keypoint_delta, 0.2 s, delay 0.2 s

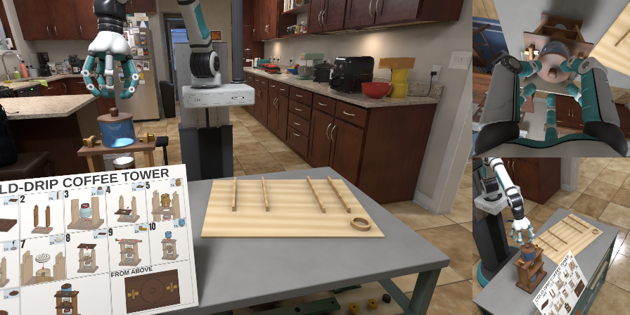R -332 102 738, -6 98 -21, 81 -7 -58, 60, tips 0 -38 147, 36 -12 147, 22 31 146, -22 31 147, -36 -12 147. Base. Camera 502, -1 37 93, 100 2 0

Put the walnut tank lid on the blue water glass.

R490463568482502514520498487t500489500i511496500m507509500r493509500l489496500 B500500500
